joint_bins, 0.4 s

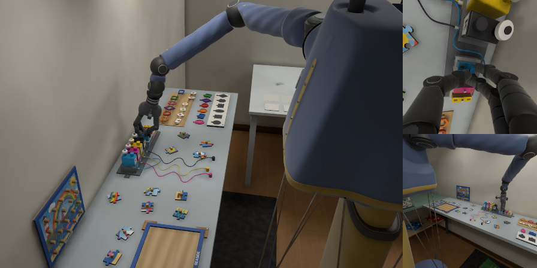R joints 82 58 -112 90 -46 -12 110, 800 -485 871, 28 2 -96, 94 17 28, 0, tips 0 -7 173, 15 17 180, -15 1 174. Torso joints 874. Base. Camera 265 1012 1842, 14 -84 -53, -99 -17 1

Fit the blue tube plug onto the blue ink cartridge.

135 129 117 124 140 146 78 0 128 128 128 128 128 128 128 128 128 128 128 128 128
